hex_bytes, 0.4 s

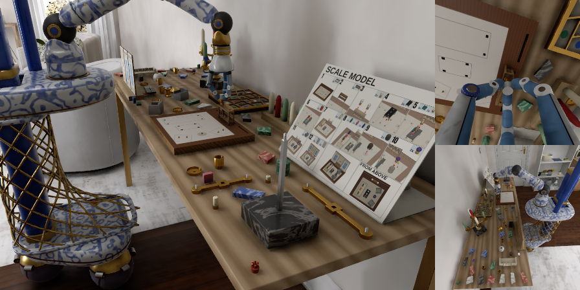R 16 355 1255, 1 100 0, 99 -1 15, 16, tips 0 -16 147, 14 8 147, -14 8 146. Base. Camera 1231, 0 40 92, 100 0 0

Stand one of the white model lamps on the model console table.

800800800800800800D858007B781283682A80F7D681C80D800800800
